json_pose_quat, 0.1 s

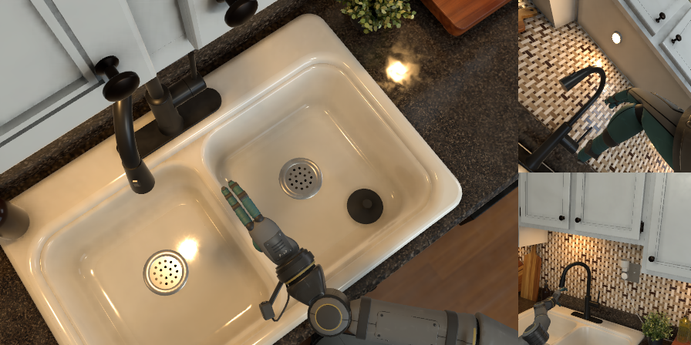R 486 -381 1178, 62 -58 -53, 38 -36 85, 81, tips 13 -10 103, 18 89 104, 3 90 105. Camera 426 -213 2038, 4 -26 -96, -99 -17 0
{"arm": {"position": [0.486, -0.381, 1.178], "rotation": [0.447, 0.802, 0.346, 0.191], "gripper": 0.081, "thumb": [0.013, -0.010, 0.103], "index": [0.018, 0.089, 0.104], "middle": [0.003, 0.090, 0.105]}}

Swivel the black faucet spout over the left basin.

{"done": true}
